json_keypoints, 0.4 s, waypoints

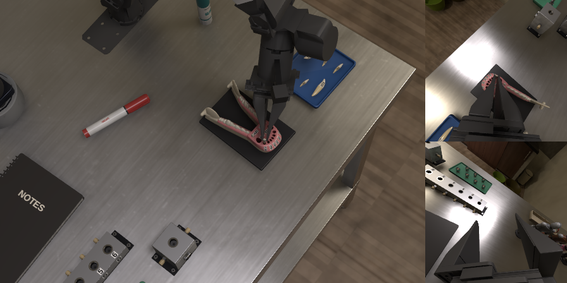R 275 -311 130, 86 8 -51, 41 -70 58, 75. L 452 231 57, 29 -57 -77, -88 -48 3, 5. Camera 749 -150 1166, -30 26 -92, 78 62 -8
{"right": {"points": [171.7, -320.8, 190.2, 255.3, -277.2, 101.9, 294.3, -344.0, 157.1]}, "left": {"points": [417.3, 300.0, 149.8, 440.7, 225.5, 57.8, 462.5, 237.4, 57.1]}}

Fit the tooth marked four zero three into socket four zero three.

{"right": {"points": [171.8, -320.7, 190.1, 255.3, -277.2, 101.9, 294.3, -343.9, 157.1]}, "left": {"points": [417.2, 300.1, 149.9, 434.4, 222.2, 58.1, 468.5, 240.8, 57.0]}}
